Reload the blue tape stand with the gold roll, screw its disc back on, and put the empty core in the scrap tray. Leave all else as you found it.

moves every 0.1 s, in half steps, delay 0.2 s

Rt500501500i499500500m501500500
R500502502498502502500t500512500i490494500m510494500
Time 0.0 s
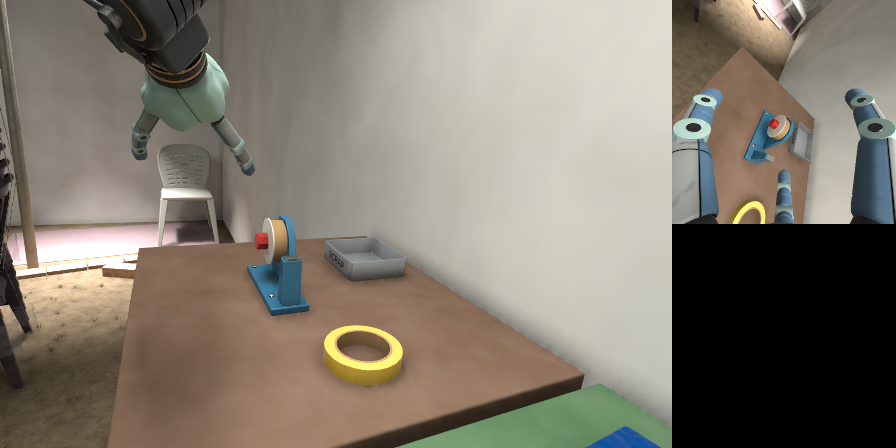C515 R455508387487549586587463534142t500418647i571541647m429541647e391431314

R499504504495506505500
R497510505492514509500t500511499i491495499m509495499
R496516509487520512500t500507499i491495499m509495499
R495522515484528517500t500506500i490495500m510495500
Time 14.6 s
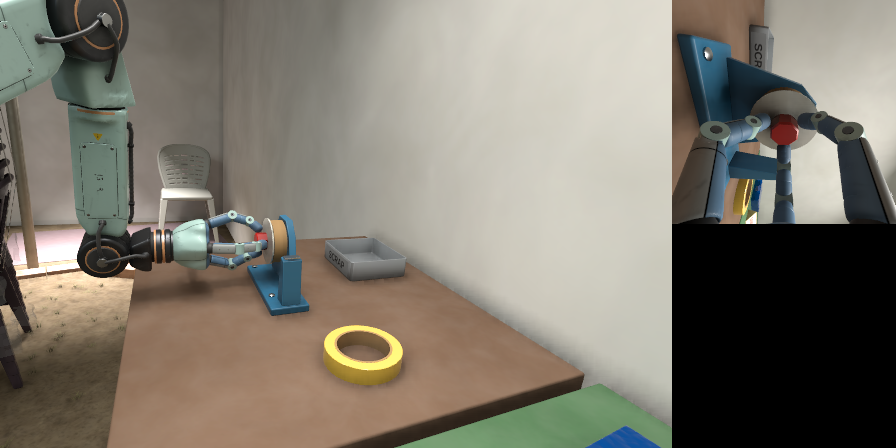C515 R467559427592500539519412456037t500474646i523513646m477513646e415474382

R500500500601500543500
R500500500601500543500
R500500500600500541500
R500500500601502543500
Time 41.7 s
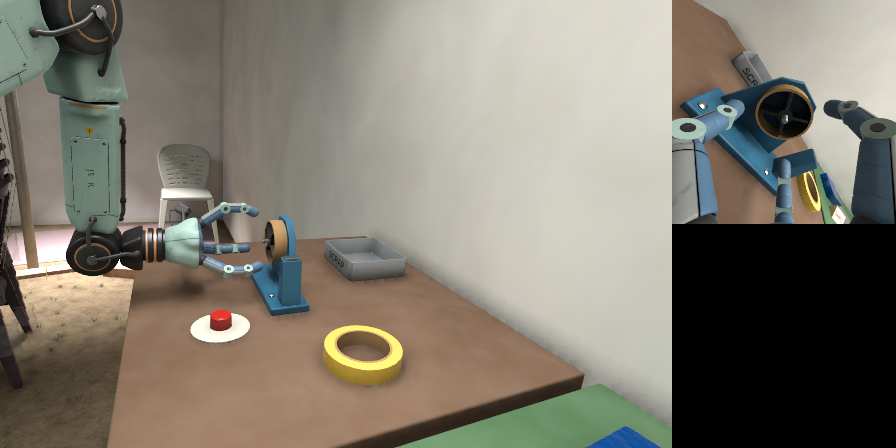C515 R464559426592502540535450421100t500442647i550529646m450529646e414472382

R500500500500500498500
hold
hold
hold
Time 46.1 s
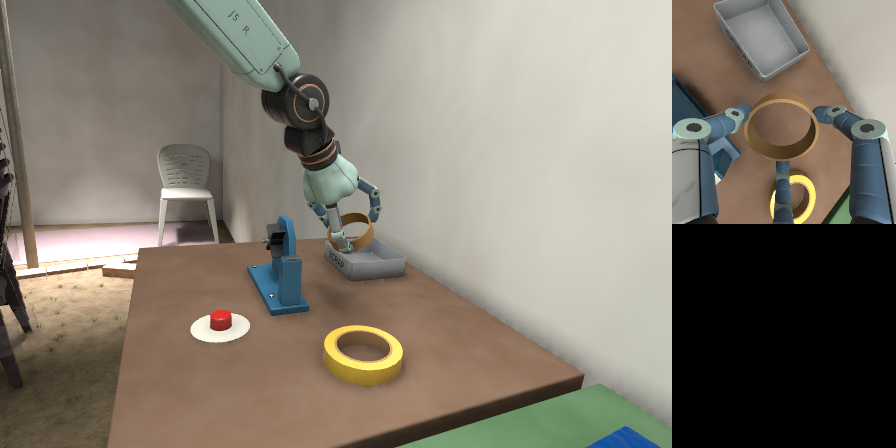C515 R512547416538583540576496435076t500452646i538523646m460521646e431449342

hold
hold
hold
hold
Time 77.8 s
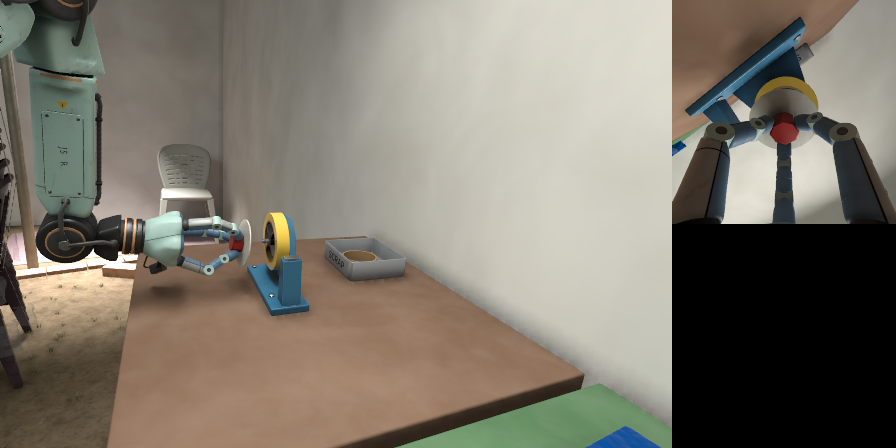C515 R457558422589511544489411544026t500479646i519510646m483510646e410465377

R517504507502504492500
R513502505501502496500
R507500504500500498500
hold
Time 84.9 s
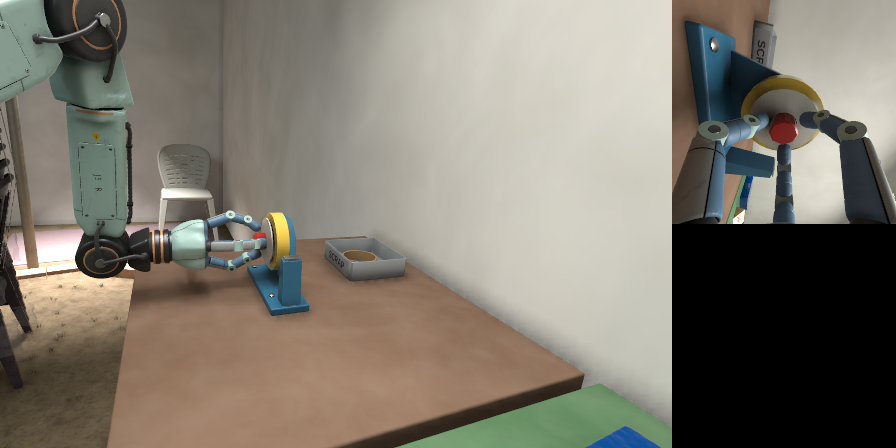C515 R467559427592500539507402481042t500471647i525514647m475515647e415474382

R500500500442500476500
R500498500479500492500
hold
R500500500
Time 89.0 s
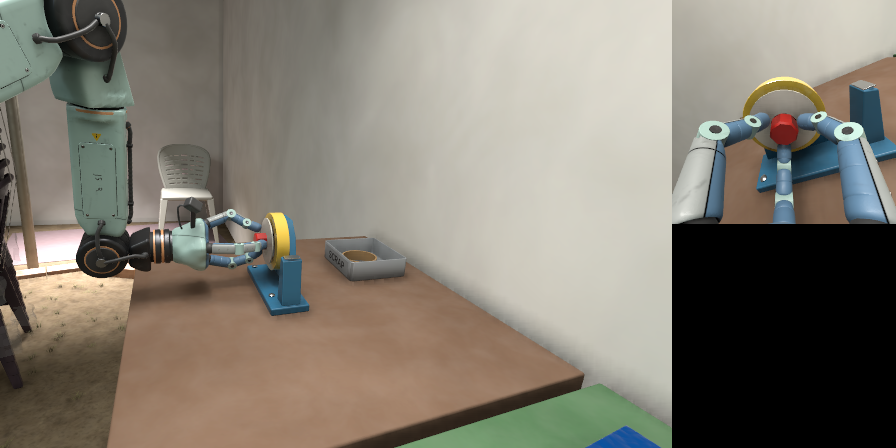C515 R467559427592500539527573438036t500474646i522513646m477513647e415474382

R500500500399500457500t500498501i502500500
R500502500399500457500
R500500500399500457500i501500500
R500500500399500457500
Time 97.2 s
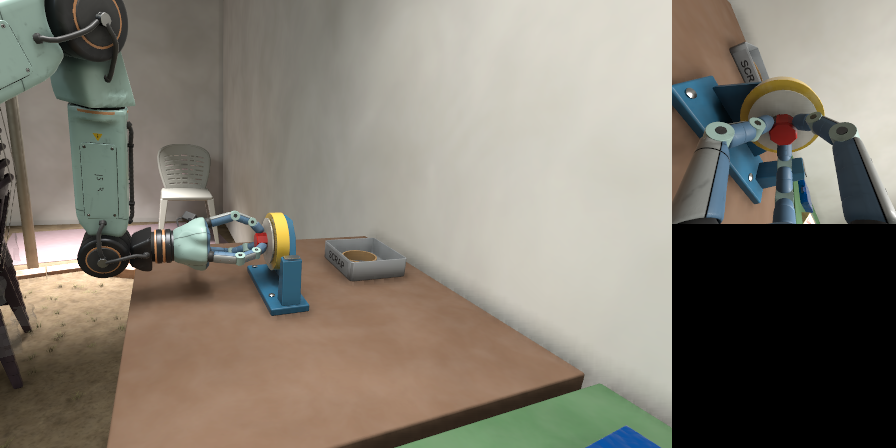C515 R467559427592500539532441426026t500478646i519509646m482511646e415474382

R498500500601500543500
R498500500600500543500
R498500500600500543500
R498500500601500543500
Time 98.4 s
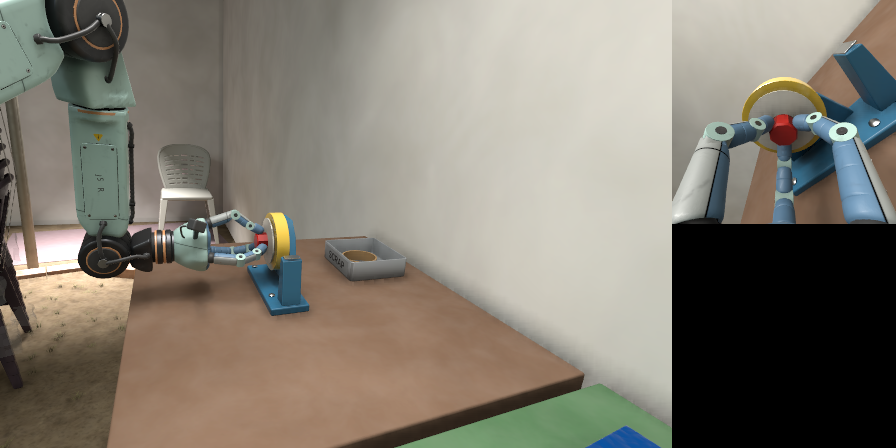C515 R467559427592500539506599485026t500479645i518510646m482511646e415474382

R498498502496500499500t500515493i477490488m521487488
R498500502491500496500t500505498i492496497m507495497
R498500500483500493500t500499500i501500500m499500500
R498500502472500488500t500497500i503501500m498502500
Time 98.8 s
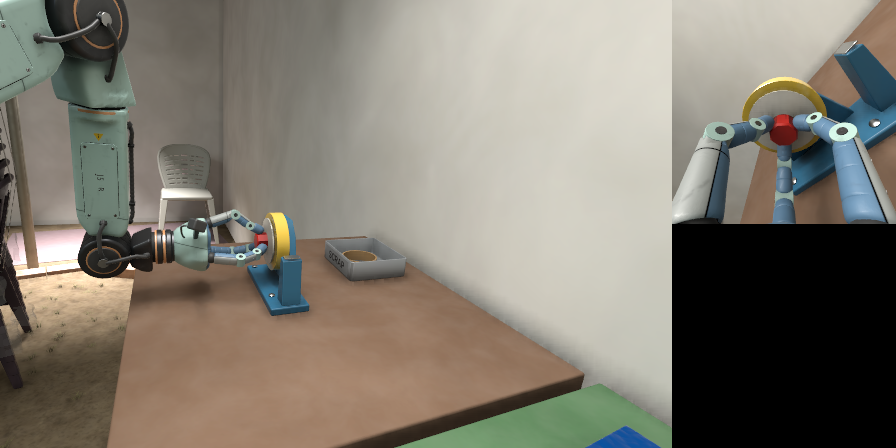C515 R467559427592500540507598484026t500479645i518510646m482511646e415474382

R500498502442500474500t500496500i504502500m497503500
R500500500414500462500
R500500500402500458500t500499500
R500500500399500457500i502501500m498501500
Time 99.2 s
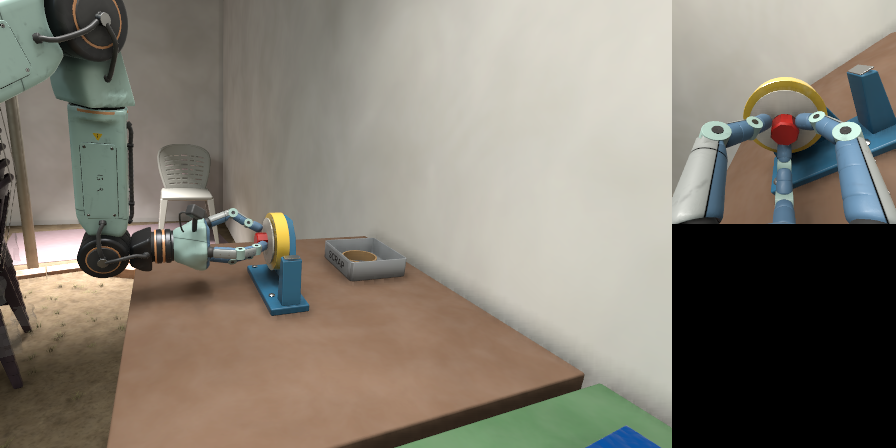C515 R467559427592500540521586453034t500475646i522512646m479513646e415474382

R500500500399500457500t500499500i502501500
R500500500399500457500t500498501i502501500m498500500
R500500500399500457500i501501500
R500500500397500457500t500498501i501501500
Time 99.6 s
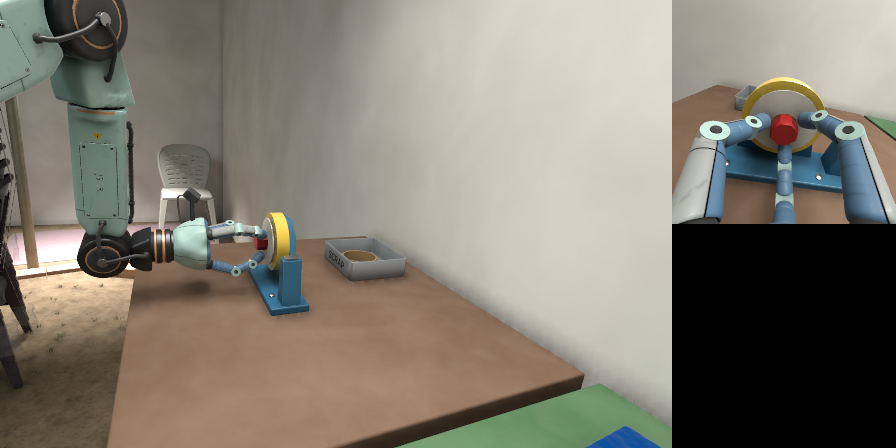C515 R467559427592500539538520410038t500474646i524513646m477514646e415474382

R500500500399500457500m499500500
R500500500400500457500t500499500
R500500500399500457500
R500500500399500457500
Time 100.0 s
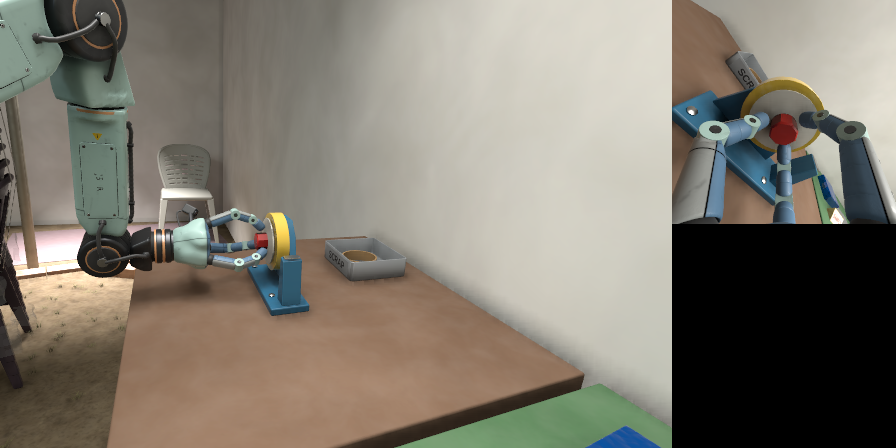C515 R467559427592500539531440426040t500472647i525514647m476514646e415474382

R500500500399500457500
R500500500399500457500
R500500500400500457500
R500500500406500461500
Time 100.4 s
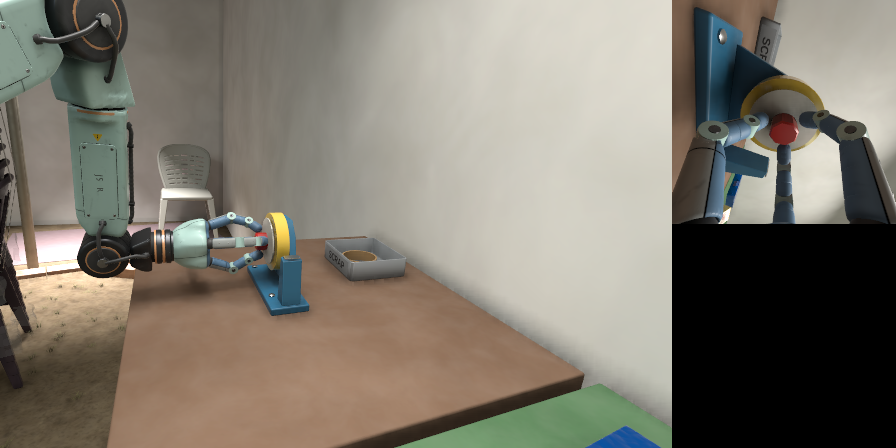C515 R467559427592500539503400491041t500471647i525514647m475514646e415474382

R500500500442500476500
R500500500477500491500
hold
hold
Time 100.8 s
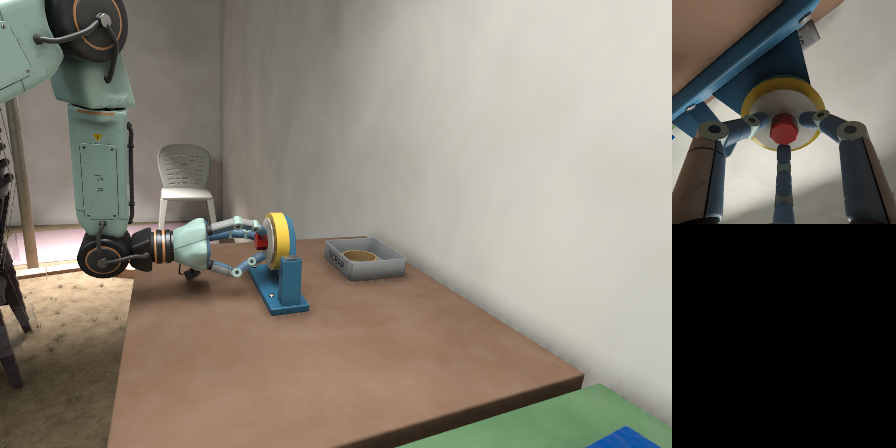C515 R467559427592500539481412544041t500471647i525514647m475514646e415474382

R500500500504500501500t500505500i496498500m504498500
R500500500508500502500
R500500500509500504500t500505500i496498500m504498500
R500500500511500504500t500505500i496498500m504498500
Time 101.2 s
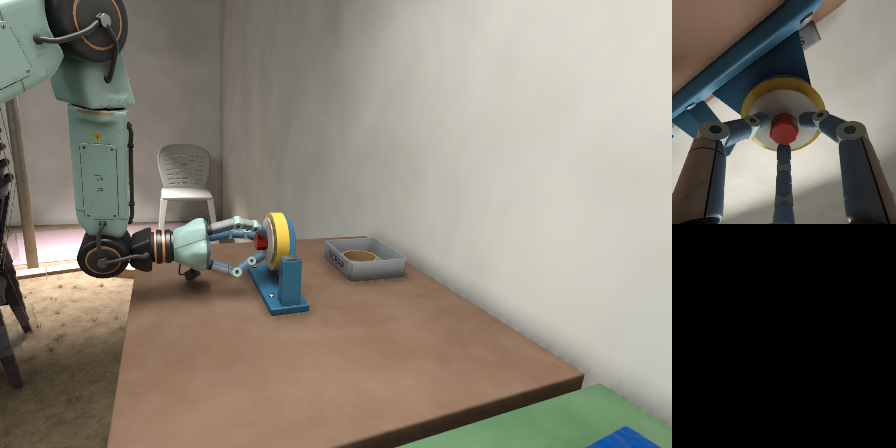C515 R467559427592499539481412543037t500474647i524513647m477513646e415474382

R500500500515500507500t500501500i496498500m504498500
R500500502526500511500i496498500m504498500
R500498502556500524500t500509496i490494495m509494495
R500500500585500535500t500519491i479489488m519488488
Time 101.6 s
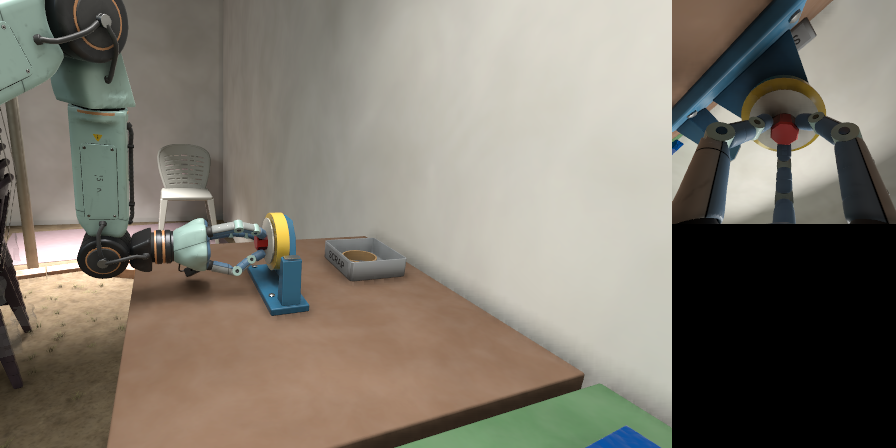C515 R467559427592500539486407533030t500476647i520511647m481512647e415474382

R500500500598500542500t500525487i472486481m527483481
R498500498600500543500
R498500498601500543500i473488483
R498500498601500543500
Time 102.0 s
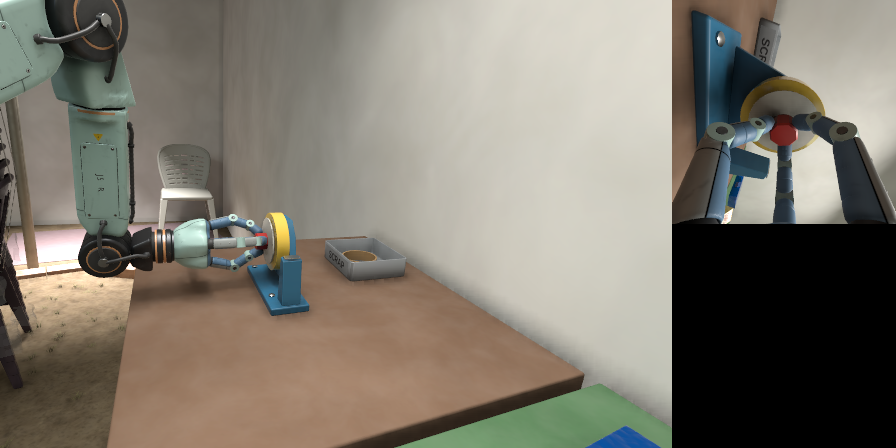C515 R467559427592500539512405471026t500479646i518508645m482511646e415474382

R498500498600500543500
R498500498600500543500
R498500498601500543500
R498500500601500543500t500522489i472489483m525482482
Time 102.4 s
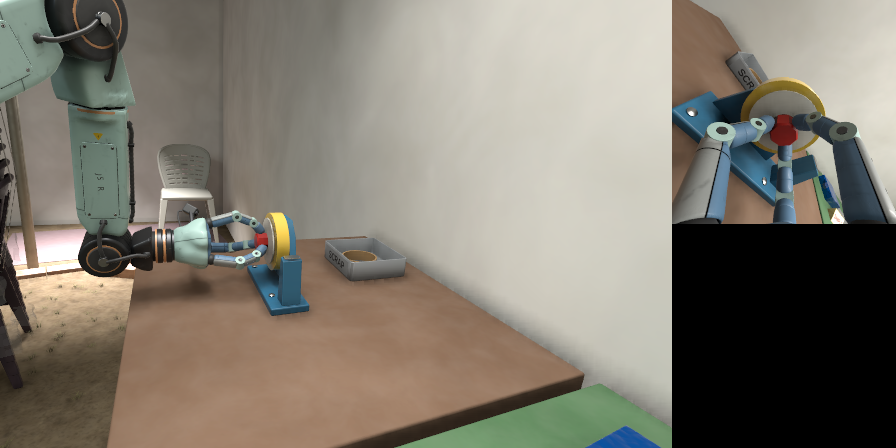C515 R467559427592500539536459416025t500479646i519509645m482512646e415474382

R498500500600502543500
R498500500600502543500
R498500500602500541500
R498500500602500541500
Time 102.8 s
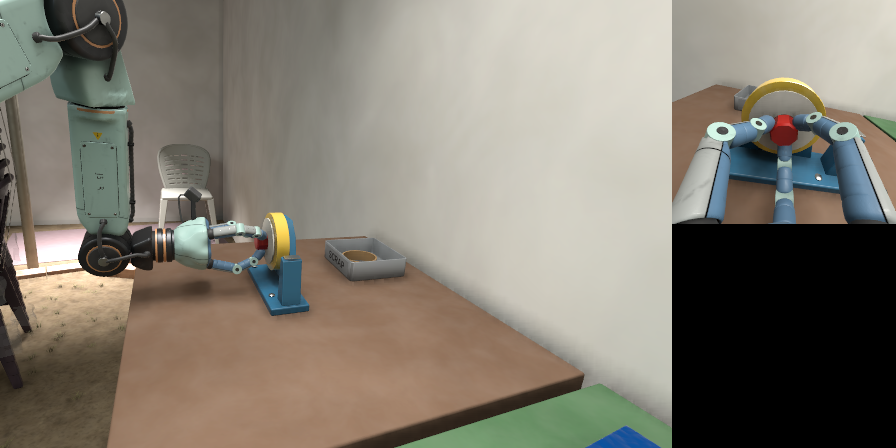C515 R468559427592500539535539415025t500480646i518509645m482511646e415473382

R498502500600500543500
R498500500594500539500
R498500500558500524500
R498500502519500508500i472489483m525481482
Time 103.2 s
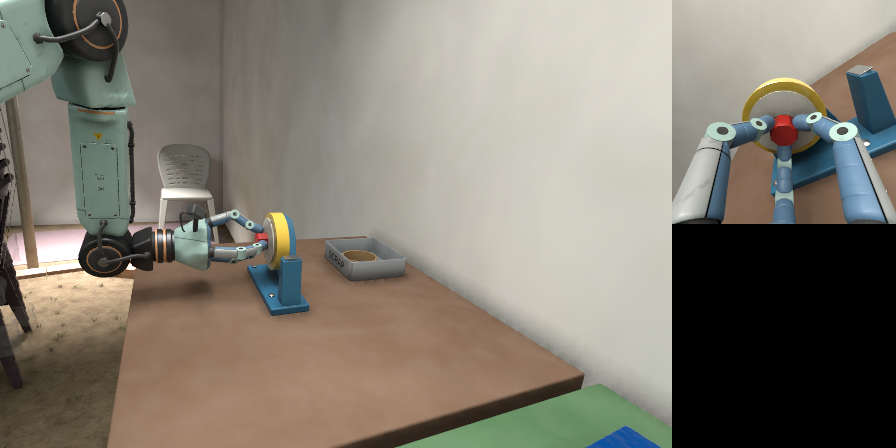C515 R468559427592500539513594469025t500480646i518509645m482511646e415474382

hold
R498500502500500500500
hold
Rt500516492i479491488m520485487
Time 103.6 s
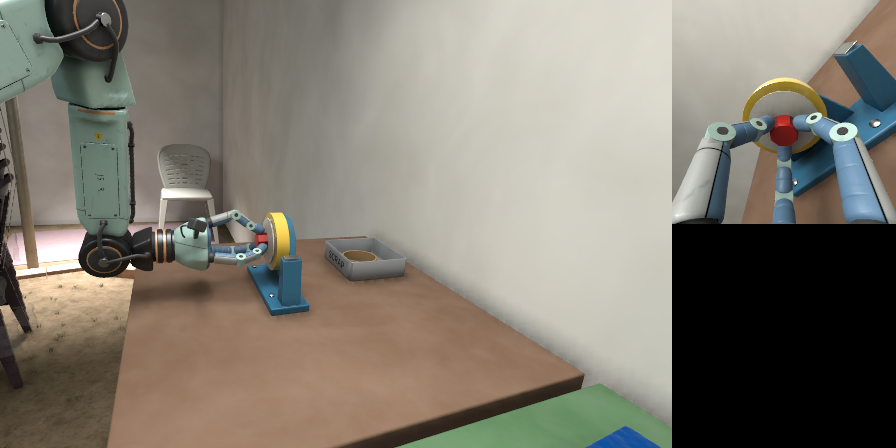C515 R468559427592500539506599485025t500480646i518510645m482511646e415474382

R498500502494498499500t500506498i492497497m507495497
R498500502491498496500t500499500i501500500m499500500
R498500502483500493500t500497500i503501500m498502500
R498500502472500488500t500495500i504502500m496502500
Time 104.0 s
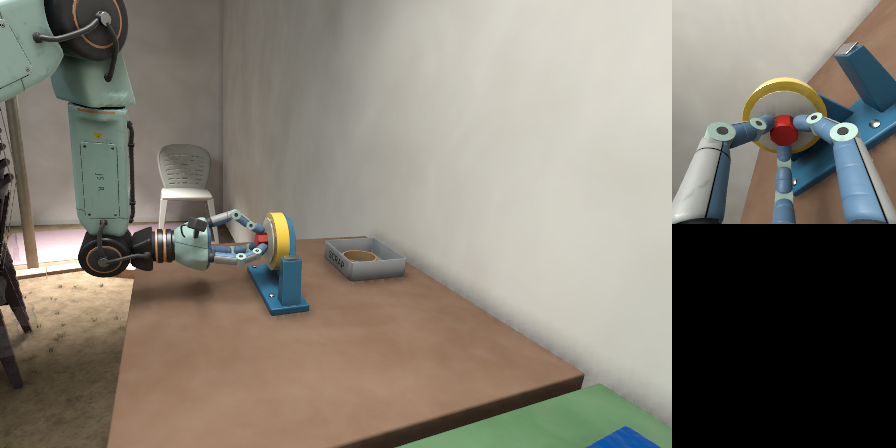C515 R468559427592500539507598484027t500479646i518510646m481512646e415474382

R498500500442500476500t500494500i505503500m495502500
R500500500413500464500i504503500m496502500
R500500500402500458500
R500500500399500457500
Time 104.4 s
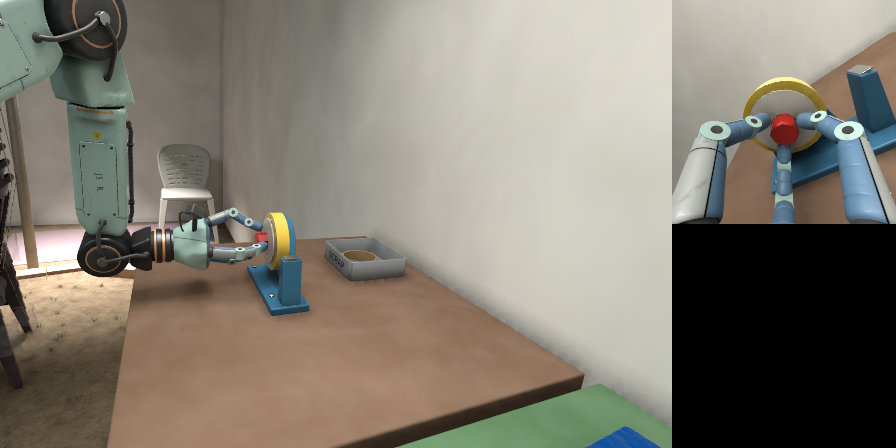C515 R467559427592500539520586452038t500473646i523513646m477514646e415473382

R500500500399500457500
R500500500399500457500
R500500500399500457500
R500500500399500457500
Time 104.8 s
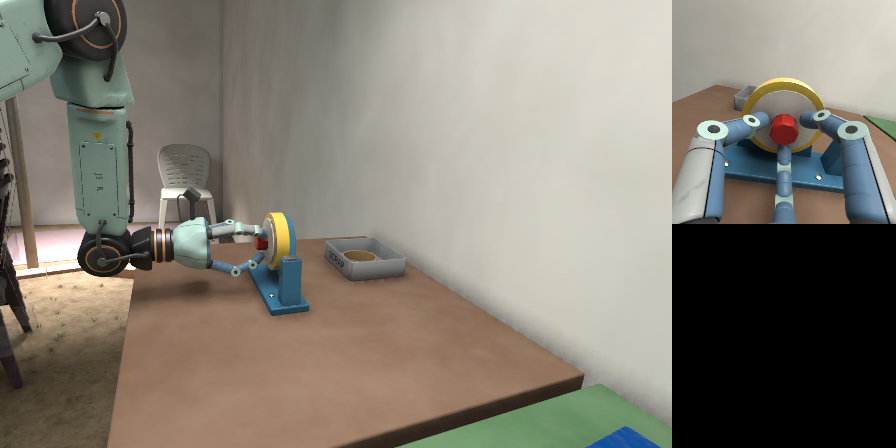C515 R467559427592500539538519410041t500471646i525514646m475515646e415474382

R500500500399500457500
R500500500400500457500
R500500500399500457500
R500500500398500459500
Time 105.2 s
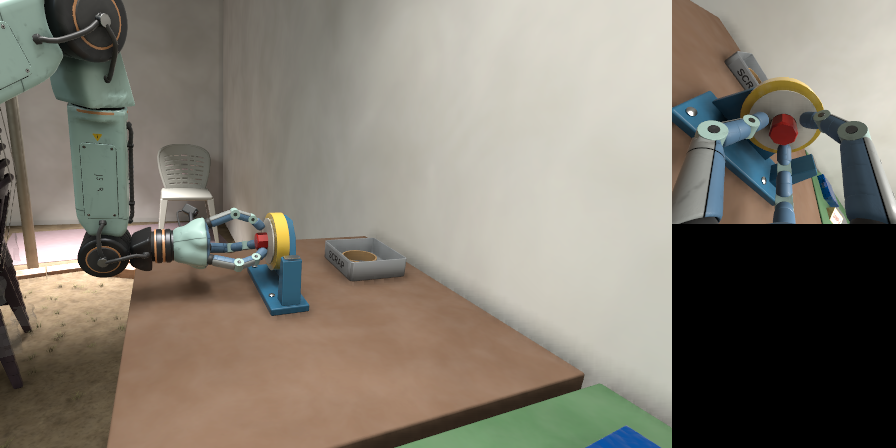C515 R467559427592500538531440426041t500471646i525515646m475515646e415474382

R500500500398500459500
R500500500400500457500
R500500500399500457500
R500500500406500461500
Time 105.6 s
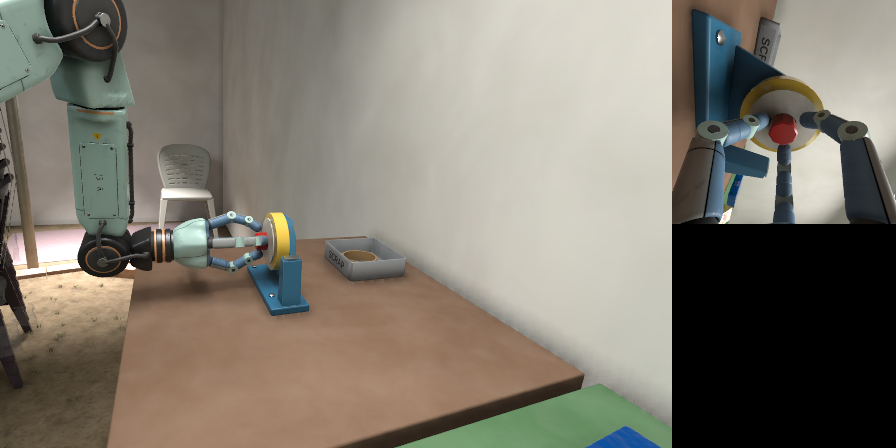C515 R467559427592500539503400491041t500471646i525515646m475515646e415474382

R500500500440500476500
R500500500479500492500
R500500500
hold
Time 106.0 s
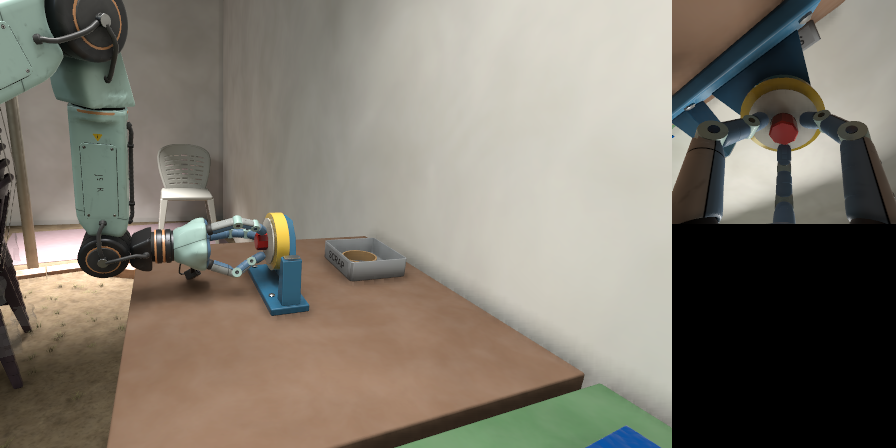C515 R467559427592500539481412544041t500471646i525515646m475515646e415474382

Rt500504500i497498500m503498500
R500500500504500501500
R500500500505500503500t500504500
R500500500507500504500t500504500i497498500m503498500
R500500500511500504500t500504500i497498500m503498500
R500500500517500507500t500499500i497498500m503498500
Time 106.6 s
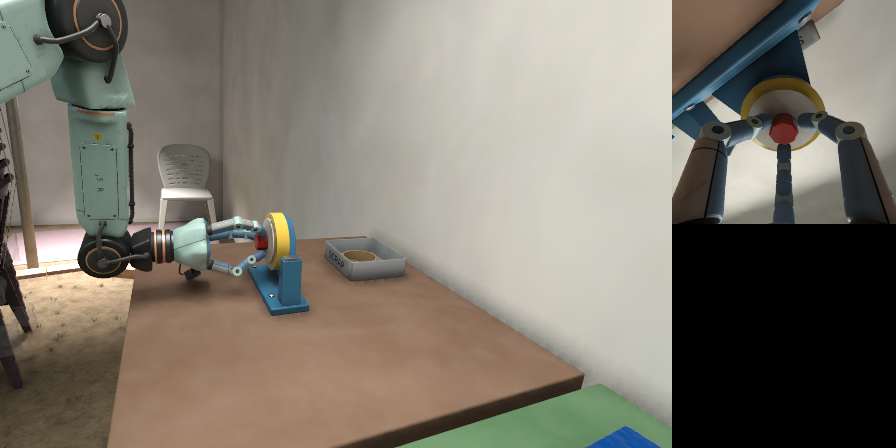C515 R467559427592500539482411543035t500475646i523513646m478513646e415474382

R500500500526500511500i497498500m503498500
R500500500555500521500i501501500m503498500
R500500500581500533500i500501500m499500500
R502500500592500539500t500514495i483492492m515491492
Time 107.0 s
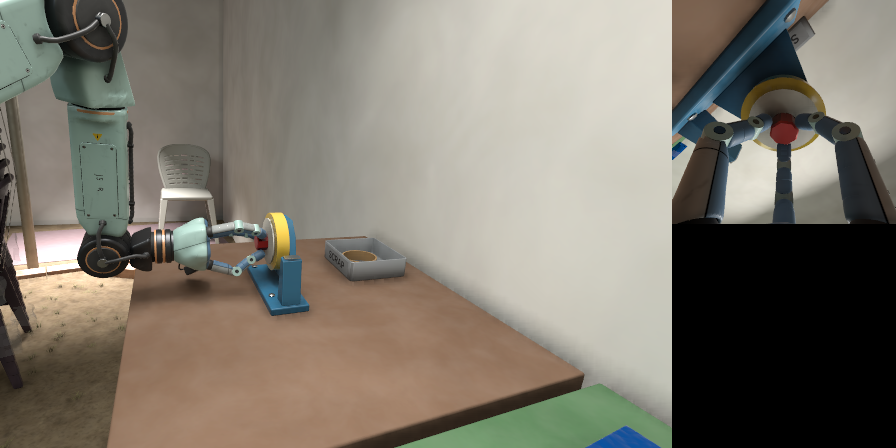C515 R467559427592500539487405530031t500475647i520511646m480511646e415474382

R500500500596500542500t500526487i468482479m530482479
R500502500596500542500t500533479i461478467m538476466
R500502500596500540500i463478468m537477467
R498500500596500540500t500531480m536476468
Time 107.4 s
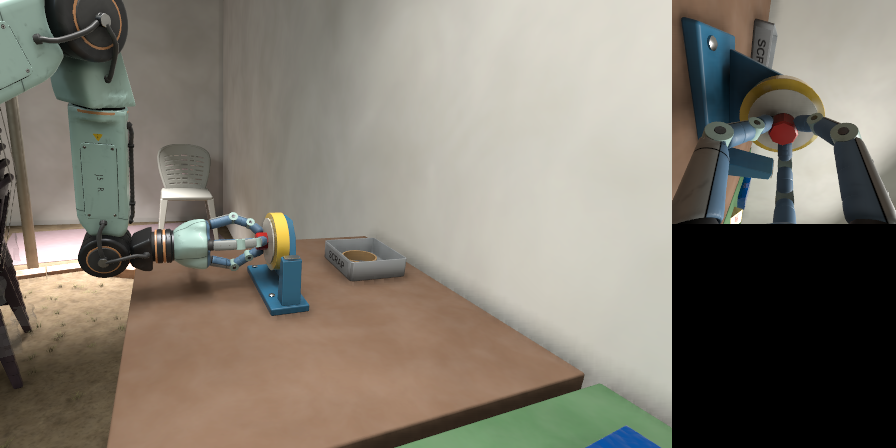C515 R468559427592500538514407465026t500478646i517510645m483512646e415474382

R498500500598500540500t500531481i464478469
R498500500596500540500
R498500502592500539500
R498500502571500531500
